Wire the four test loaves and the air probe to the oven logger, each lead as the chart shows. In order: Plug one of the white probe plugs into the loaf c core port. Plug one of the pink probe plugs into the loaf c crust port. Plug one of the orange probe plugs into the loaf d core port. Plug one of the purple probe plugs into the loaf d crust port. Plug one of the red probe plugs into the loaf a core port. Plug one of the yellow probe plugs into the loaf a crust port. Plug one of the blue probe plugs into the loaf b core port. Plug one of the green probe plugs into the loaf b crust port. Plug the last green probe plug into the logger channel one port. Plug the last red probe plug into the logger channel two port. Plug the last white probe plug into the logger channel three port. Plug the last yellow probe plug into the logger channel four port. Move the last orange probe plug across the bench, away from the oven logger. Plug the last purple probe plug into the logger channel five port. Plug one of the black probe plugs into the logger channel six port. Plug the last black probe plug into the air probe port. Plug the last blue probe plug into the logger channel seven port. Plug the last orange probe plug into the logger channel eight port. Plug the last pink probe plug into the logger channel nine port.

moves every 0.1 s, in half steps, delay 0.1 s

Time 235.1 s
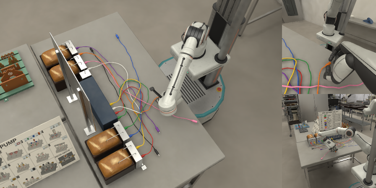C560 R545888474470590531571500570010t524544654i525589657m509561605r486557593l470555584e581807520

Rr500500501
R500496504
R506480506498498500500
R512462506498494500500
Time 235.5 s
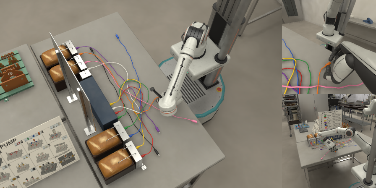C560 R545887474469590531571500570009t524544654i525589657m509561605r486557594l470555584e582806521

R512460498500482500500
R506472488502470500500
R504484482502464502500
R502490480500462502500
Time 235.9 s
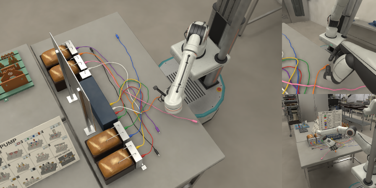C560 R546880472465590525558500581009t524544654i525589657m509561605r486557594l470555584e587804522

R498494482500462500500
R498496482500464500500
R498496484500464502500
R498496484500462502500
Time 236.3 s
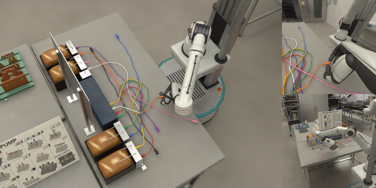C560 R545879466459590514533500594009t524544654i525589657m509561605r486557594l470555584e591802522

R498498486500464502500
R498500486500464500500
R496500486500464500500
R496500488498464500500
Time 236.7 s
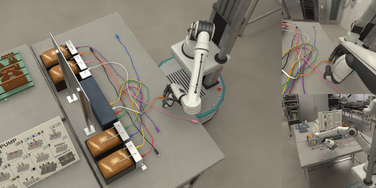C560 R544880462456590503506500600009t524544654i525589657m509561605r486557594l470555584e595798525

R498498488498462500500
R498498488500464500500
R496498488500464500500
R494500488498464502500
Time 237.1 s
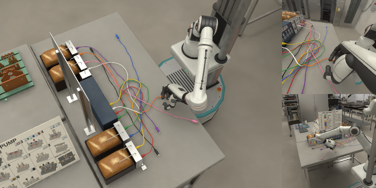C560 R543880457458590489474500596009t524544654i525589657m509561605r486557594l470555584e599794531

R496498490498464502500
R496498490500464500500
R496498488500464500500
R494500488500464500500
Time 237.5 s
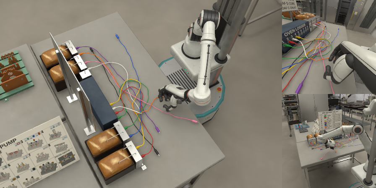C560 R542880453462590478448499586009t524544654i525589657m509561605r486557594l470555584e600789538

R494500488498464500500
R494498490498464500500
R494498490500464500500
R492498488500462500500
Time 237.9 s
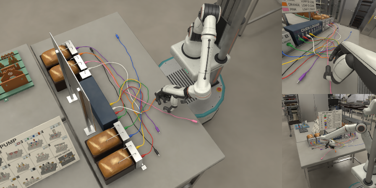C560 R542881450469590469429499570009t524544654i525589657m509561605r486557594l470555584e601785545

R492498486498464500500
R492498486498464500500
R492500488498464500500
R492500488500464500500
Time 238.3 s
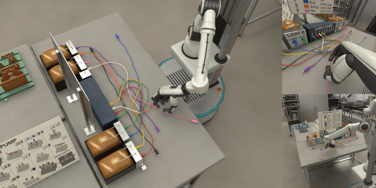C560 R541881446479590462412499547009t524544654i525589657m509561605r486557594l470555584e601782553

R492498486500464500500
R490498484498464500500
R490500484498464500500
R490500484498464500500
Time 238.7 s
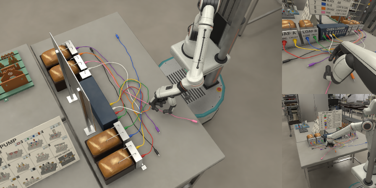C560 R539882441492590457402499517009t524544654i525589657m509561605r486557594l470555584e600781558

R490500482498464500500
R490500480498464500500
R488500478498464500500
R488502478498464500500
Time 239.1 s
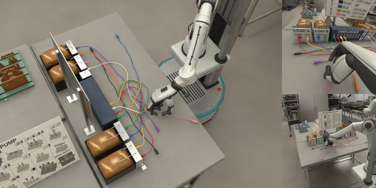C560 R538883437503590457400500492009t524544654i525589657m509561605r486557594l470555584e598781559

R488504476498464500500
R488508476498466500500
R490516480498474500500
R490522486498482500500
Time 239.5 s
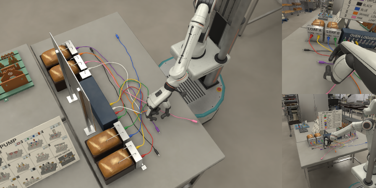C560 R537885432514590459406499466009t524544654i525589657m509561605r486557594l470555584e595782556

R494516494
R496502500498498500500
R498496504
hold
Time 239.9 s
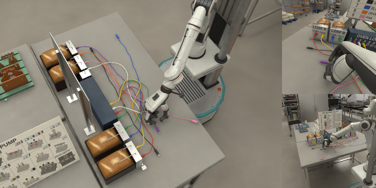C560 R536888430517590460408499461009t524544654i525589657m509561605r486557594l470555584e593782555

hold
hold
R498504484500496500500
R497512468500490500500
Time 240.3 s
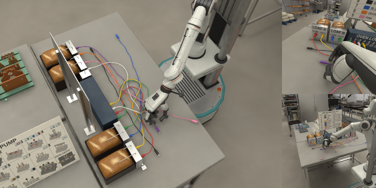C560 R536889427517590460409499458009t524544654i525589657m509561605r486557594l470555584e593783554

R495522464500490500500
R495526472500492500500
R498528484
R500526496
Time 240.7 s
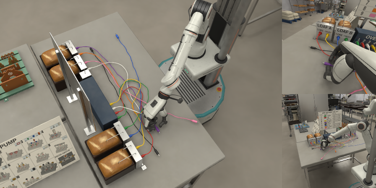C560 R535895422520590462411500454009t524544654i525589657m509561605r486557594l470555584e589786546

R500514500
R500504502
R500504504500500500500t500500501
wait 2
Rt500502501i500498501
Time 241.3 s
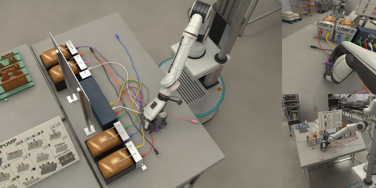C560 R535896422519590461411499454009t525545654i525588656m509561605r486557594l470555584e589787546

Rt500504501i501496501
Ri501495500
Rt499504500i500495500
Ri500495500
Ri500495500
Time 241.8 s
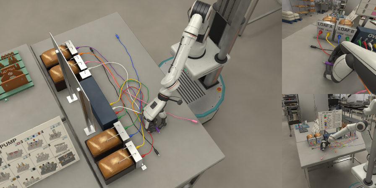C560 R535896422519590461411499454001t525549654i526582656m509561605r486557594l470555584e589787546

Rt499498500i500500501
Rt500504498i501496497m500500499r500500498l500500499
Rt501510496i502491495m500500496r500500496l500500496
Rt501514494i502487493m500500495r500500496l501501496
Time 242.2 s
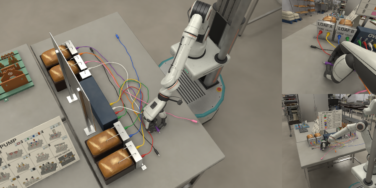C560 R535896422519590461411499454000t525551653i526579655m509561603r486557592l470555583e589787546

R500500502m500500495r500500496l501501496
R500490502t501514494i503487494m500500495r500500496l501501496
R498476504m500500496r500500496
R496456506498506498500t501510496i501491496m500500496r500501496l500501497
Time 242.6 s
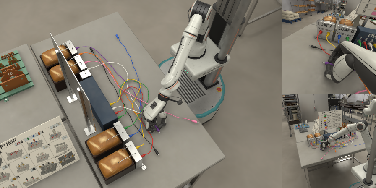C560 R535895422520590461411500454000t525551654i527578656m509562597r486557587l470557578e589786547

R494442510498512496500t500506498i499495498m500500496r499501496l500501497
R482442524496520494500t501507497m500500496r499501496l500501497
R469450539496530492500t501508496i501493496m500501496r499501497l500501497
R459466549496534490500t502510495i502492495r500502498l500501498
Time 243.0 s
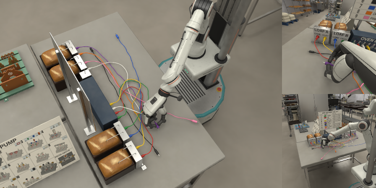C560 R531882426517588456405502468000t525551654i526578656m509562591r486558581l469558574e592783553

R459484549496534490500t502512495i502490495m500502498r500502498
R459496549494534490500t502513494i502489494l500501499
R463498545494534490500t502514493i502488493m500501499r499502499
R463500545496536490500
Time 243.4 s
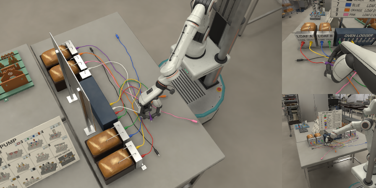C560 R523880435513585449401509490000t525552654i526578656m509564590r486560580l469559572e593782558

R465500545496536490500t502516493i503486493
R467500543496534490500
R467498541496534490500
R467500541496534490500
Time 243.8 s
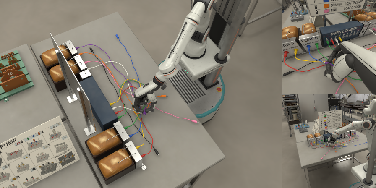C560 R514880445504581442404518519000t526552655i528579657m509564589r485561580l469560572e593781560

R469500539496534490500
R469500539496534490500
R467498539496534490500
R467500541496534490500
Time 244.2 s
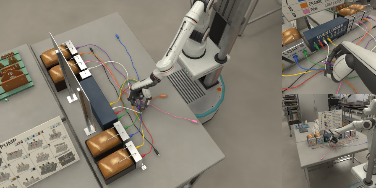C560 R506880453495579439414527542000t526552655i528579657m509564589r485561580l469560572e592781561

R467500541496534490500
R465498541496534492500
R461498543496534490500
R459500545496534490500
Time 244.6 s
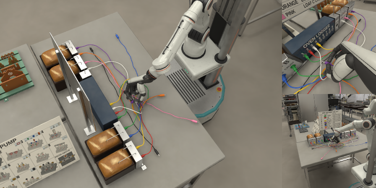C560 R499880460485577438427534560000t526552655i528579657m509564589r485561580l469560572e591781560

R455500547496534490500
R449504539496532490500
R443508531496528492500
R450512513498520494500
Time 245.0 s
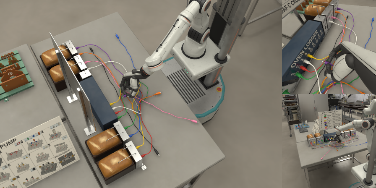C560 R486881470475576440449542575000t526552655i528579657m509564589r485561580l469560572e586783558

R464512497500512498500
R480506492
hold
Rt502513493i501487493
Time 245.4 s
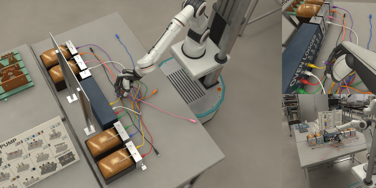C560 R480883469473577442454543578000t526552655i528579657m509564589r485561580l469560572e581785554

Rt502509495i500491495m500500499r500501499
Rt502507497i500493497
hold
Rt501507496i501494497
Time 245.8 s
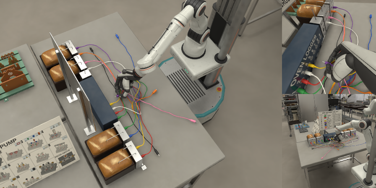C560 R480883469473577442454543578000t526552655i526578657m509564588r485562579l469560572e582785554

hold
hold
hold
hold
R480498494506496490500
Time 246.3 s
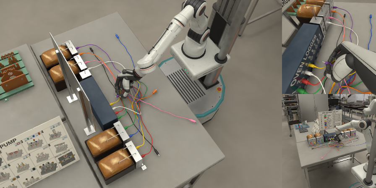C560 R480883469473577442454543578000t526552655i526578657m509564588r485562579l469560572e582785554

R460496485510490480500
R454498481510488480500t501509495i501493496m500500501
R460498483508490484500t502511495i502491496
R470498487504494492500t502512494i502490495
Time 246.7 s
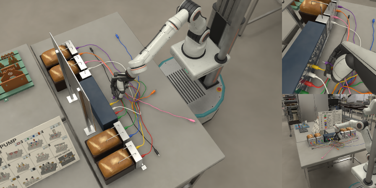C560 R472883465488584446454543578000t526552655i526578657m509564589r485562579l469560572e571793547

R478498490t502514493i503488493
R486498492t502515492i503487492
R488498494t501511495i501490495m500500499
R490498496t501509496i500492496
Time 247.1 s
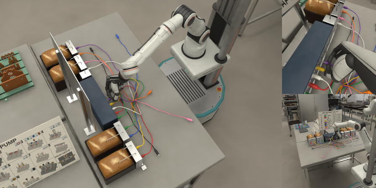C560 R469883464490584447454543577000t526552655i528578657m509564589r485562579l469560572e568796544

R492496498t501507497i500494497
R494498498t501507496
R492498498i500494497
R490498496t501508496i500493497m500500501
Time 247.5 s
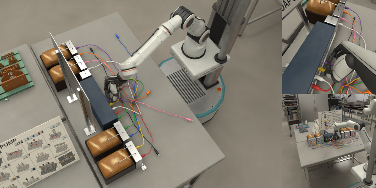C560 R467883463489584447454543577000t526552655i527578657m510564588r485562579l469560572e566797543

R490496496t502510496i501492496
Rt503512495i502490495
Rt503513494i502489494
Rt503515493i502487493
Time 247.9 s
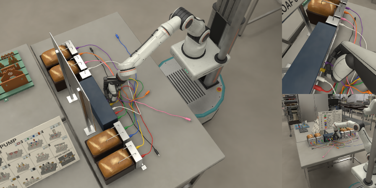C560 R466883462489584447454543577000t525552655i526578657m509564589r485562579l469560572e566797543

Rt503516492i503486492
Rt502512494i502489494
R500498502t501504498i501496498
R502498504t500499500i500501500
R510500506498504502500t500498500
R518504508496510506500t500498500i500502500
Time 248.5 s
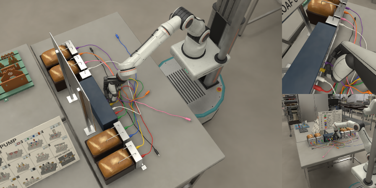C560 R466883462488583446454544578000t525550655i526579657m509564589r485562579l469560572e567796543

R522506510496512508500t500498500i500503500
R520506508496510508500t500495500i499508500m500499502r500499502l500499502
R512502506498506506500t499494500m500499508
Rt499496500m500497510r500497508l501497507
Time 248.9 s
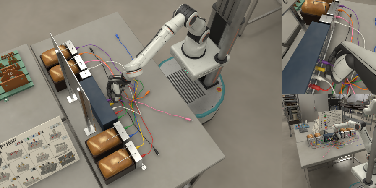C560 R470885463479581445457543580009t525544655i525587657m510563595r486560581l468559574e571793545

Rt500501500i500501500m499499510r500498505l502496506
Rt500502500m499500508r500498508l501498507
Rm500500503r500499507l501500505
Rm500500503r500498505
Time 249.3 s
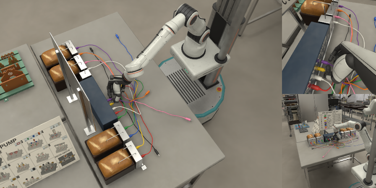C560 R470885463479581445458543580008t525546655i525588657m509561603r486557592l469556583e571793545

Rt500503500i500497500r500499503l501500503
Rt499505500i500495500
Ri500495500
Rt500503500i501494500
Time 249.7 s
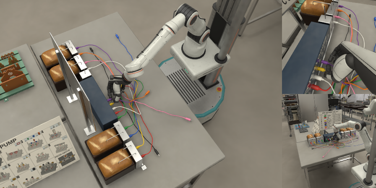C560 R470885463479581445458543580001t524550655i525583657m509561605r486557594l470556585e571793545

Rt501503500i501494500
Rt500503500i500494500
Rt500498500i500494500
Rt500501499i500497498
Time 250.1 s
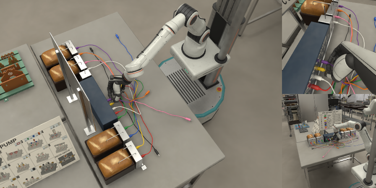C560 R470884463479581445458543580000t524551655i526578658m509561605r486557594l470556585e571793545

Rt501506497i501495496m500500496r500501496l500500497
Rt501508497i501495496m500500495r500500496l501500496
Rt501507497i501494497m500500495r500500496l501501496
R498498500m500500495r500500496l501501496
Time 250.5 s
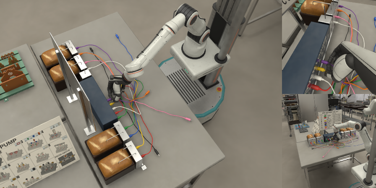C560 R470885463479581445458543580000t524553654i526576656m509561600r486557590l470556581e571793545

R494496498m500500496r500500496
R492496496t501507497i501493497m500500496r500501496l501501497
R490494494498500500500t502508497i502492496m500500496r500501496l500501497
R488494494t502510496i502490495m500500496r500501496l500501497
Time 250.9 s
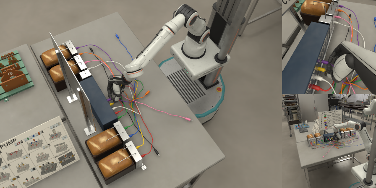C560 R469884463479581445458544580000t524554654i527576656m509562594r486558584l470558576e570794545

R486496494t502511495i502489494m500501496r500501496l500501497
R486496492t502512494i502487493m500501497l500501497
R490496494t503514494i503486493m500502498r499502498
R494494496t503514494m500502498l500501499
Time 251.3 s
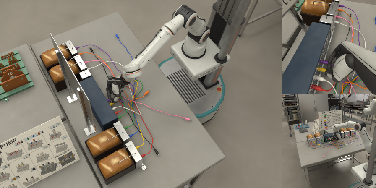C560 R468885463479581445459544580000t524554654i528576656m509563590r486559580l469559573e569795544

R500494500r499502499
R500494500t502514493r500502499
R500494500
R500494500
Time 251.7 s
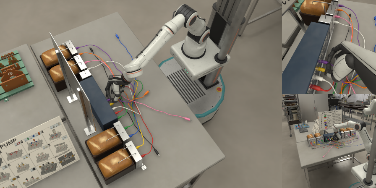C560 R469885463479581445459544580000t526554655i531576657m509564589r486561580l469560573e570794545

R500494500
hold
R500494500
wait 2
Rt500512493i498486492m500499501r500500501
Rt500504497i498495496m500498507r500497504l500500503
R500496500t500494500i498509499m500498514r500499507l502496507
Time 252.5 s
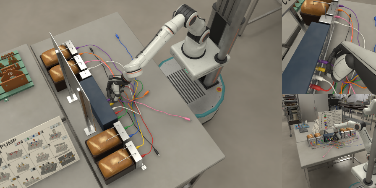C560 R469884463480581445458544580000t525553654i527576656m509562594r486559582l469559575e570794545

Rt499491501i498513500r500498508l501496510
Rt499490502i498513501
Rt500495500i499506501m499500503r500500503l500500505
Ri500501500m499500503r500500503
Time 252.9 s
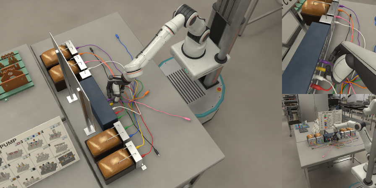C560 R469884463479581445458544580010t524544655i525590656m509562603r486558589l469555583e570794545

Ri500499500r500500503
Rt500501500m500500501
Rr500499502
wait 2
R502482512
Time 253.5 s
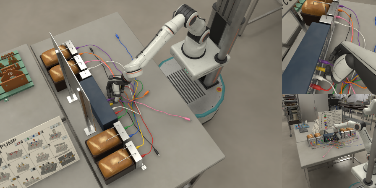C560 R469884463479581445458544579009t525545655i525589657m509562605r486557593l469556585e570794545

R508464522
R528452517500498500500
R550454503502496502500
R570466481504486506500
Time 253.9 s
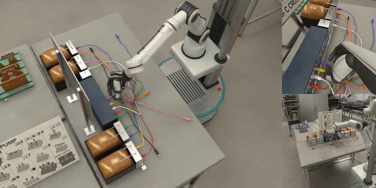C560 R473877465480581444457543579009t525545655i525589657m509562605r486557593l469556585e576789549

R581482462504476508500
R583492456504470510500
R581494458504468510500
R573494461504468510500
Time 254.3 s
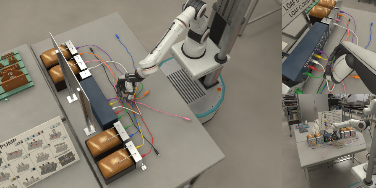C560 R492873456485581444437536569009t525545655i525589657m509562605r486557593l469556585e585785552

R569494463504466510500
R563494465506466510500
R559494467504468510500
R557496463504466510500
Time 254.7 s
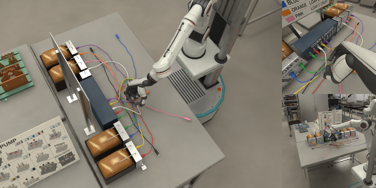C560 R507872447492583445419527553009t525545655i525589657m509562605r486557593l469556585e591783555

R555498459504466510500
R549500455504466510500
R545502453504468510500
R541504447504468510500
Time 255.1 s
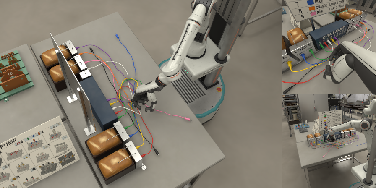C560 R517873439498585447408519534009t525545655i525589657m509562605r486557593l469556585e593783554

R537504441502466510500
R535506437502466510500
R531508435502468512500
R533508429502466512500
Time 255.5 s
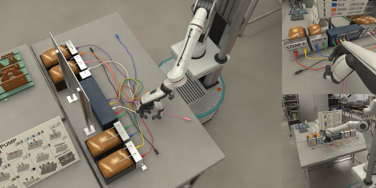C560 R526875425504587451401511510009t525545655i525589657m509562605r486557593l469556585e593785548

R534508425504466510500
R536512421502470510500
R534518419500472510500
R525528427500478508500
